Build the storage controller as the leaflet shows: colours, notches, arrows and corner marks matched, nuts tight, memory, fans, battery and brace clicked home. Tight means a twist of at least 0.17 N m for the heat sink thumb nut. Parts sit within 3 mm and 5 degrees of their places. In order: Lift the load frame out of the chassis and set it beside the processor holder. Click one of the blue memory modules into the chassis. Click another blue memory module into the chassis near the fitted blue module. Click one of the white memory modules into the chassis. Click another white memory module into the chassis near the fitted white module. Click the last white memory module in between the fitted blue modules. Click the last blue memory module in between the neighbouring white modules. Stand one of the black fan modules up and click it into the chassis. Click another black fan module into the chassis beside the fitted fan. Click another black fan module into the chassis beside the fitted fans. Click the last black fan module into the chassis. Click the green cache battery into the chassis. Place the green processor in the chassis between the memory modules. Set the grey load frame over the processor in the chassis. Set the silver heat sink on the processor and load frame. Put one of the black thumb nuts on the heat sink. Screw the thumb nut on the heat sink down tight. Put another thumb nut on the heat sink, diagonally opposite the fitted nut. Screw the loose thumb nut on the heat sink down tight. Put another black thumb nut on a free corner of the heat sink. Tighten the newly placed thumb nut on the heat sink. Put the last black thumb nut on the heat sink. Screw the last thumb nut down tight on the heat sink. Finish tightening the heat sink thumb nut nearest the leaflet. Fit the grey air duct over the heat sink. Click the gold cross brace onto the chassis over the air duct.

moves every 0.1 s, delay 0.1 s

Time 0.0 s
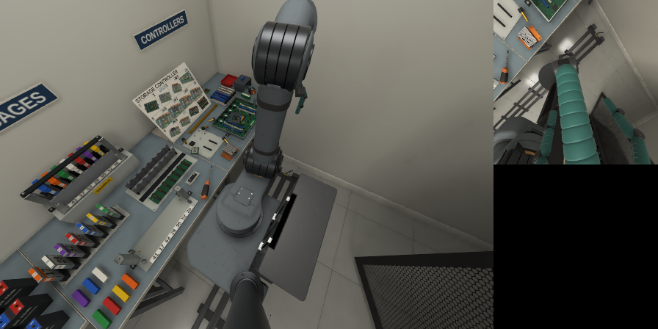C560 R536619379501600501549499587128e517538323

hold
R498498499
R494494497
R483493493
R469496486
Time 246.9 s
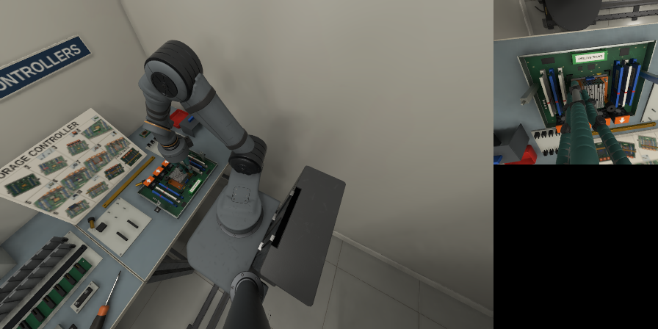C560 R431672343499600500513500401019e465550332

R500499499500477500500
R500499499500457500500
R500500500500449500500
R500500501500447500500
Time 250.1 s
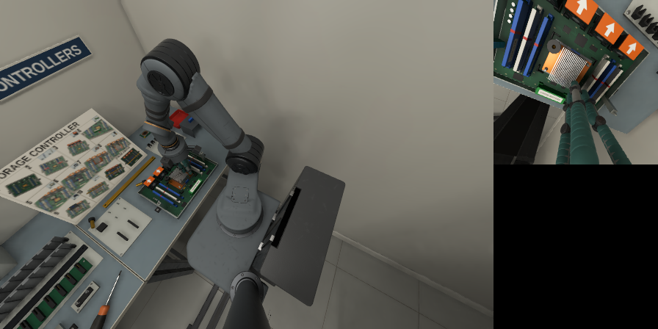C560 R431672343499600501445499584020e464550333

R500500500499553500500
R500500500499552500500
R500500500500553500500
R500500500500553500500
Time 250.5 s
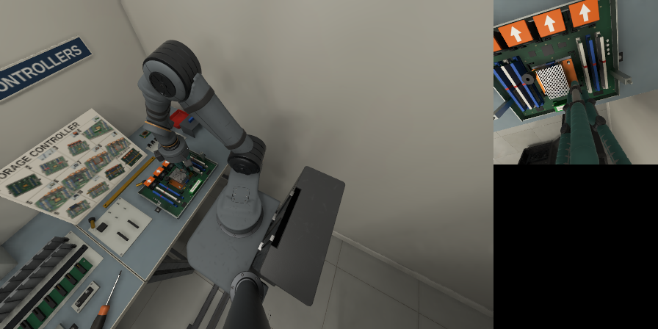C560 R431672343499600500513500599020e464550333

R500500500500554500500
R500500499500553500500e503502499
R500500499500553500500
R500500499500553500500
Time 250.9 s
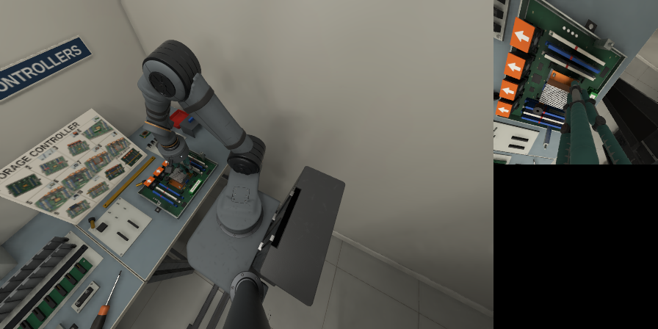C560 R431672343499600500581500558020e464550333

R500500499500553500500
R500499499500553500500
R500499499500553500500
R500499499500553500500
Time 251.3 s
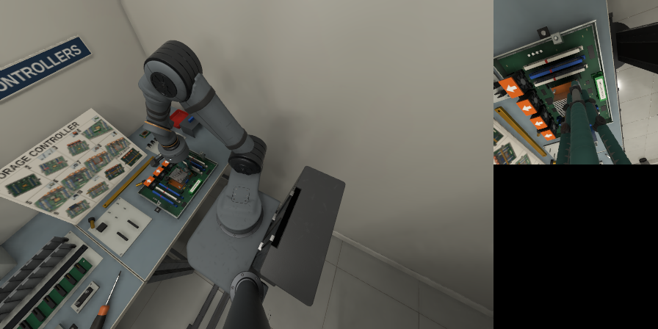C560 R431672343499600500596501472020e465550332

R500499500500553500500
R500499500500553500500
R499499500500553500500e502504500
R499499500500550500500
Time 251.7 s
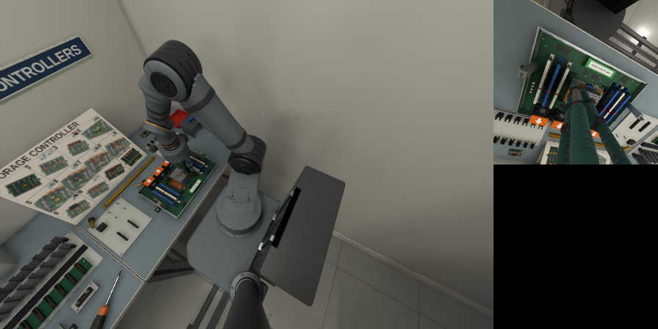C560 R432672343499600500546501411019e465550333

R500499500500531500500
hold
R499499500500501500500
hold
